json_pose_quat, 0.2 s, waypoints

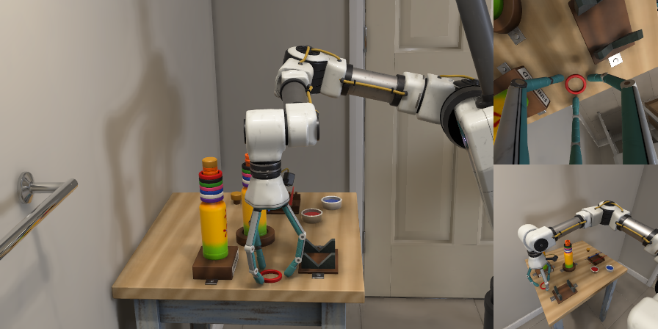R 530 182 15, 0 0 -100, -57 82 0, 55, tips 0 -34 199, 30 17 200, -29 17 200. Camera 337 1419 636, 17 -94 -30, -98 -17 -5
{"arm": {"position": [0.530, 0.182, 0.015], "rotation": [0.002, 0.299, -0.954, 0.001], "gripper": 0.055, "thumb": [0.000, -0.034, 0.199], "index": [0.030, 0.017, 0.200], "middle": [-0.029, 0.017, 0.200]}}

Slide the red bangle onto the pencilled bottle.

{"arm": {"position": [0.530, 0.182, 0.011], "rotation": [0.001, 0.299, -0.954, 0.001], "gripper": 0.056, "thumb": [0.000, -0.035, 0.199], "middle": [-0.029, 0.017, 0.199]}}
